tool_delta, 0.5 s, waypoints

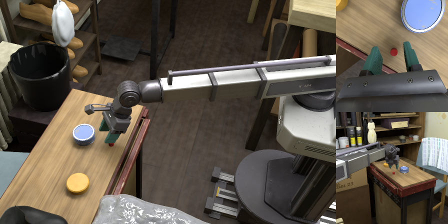R -146 994 779, -40 90 -19, -44 0 90, 46. Base. Camera 1796, 5 74 67, 100 -6 0

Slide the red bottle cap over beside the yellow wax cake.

R481500539500500500500 B500500500
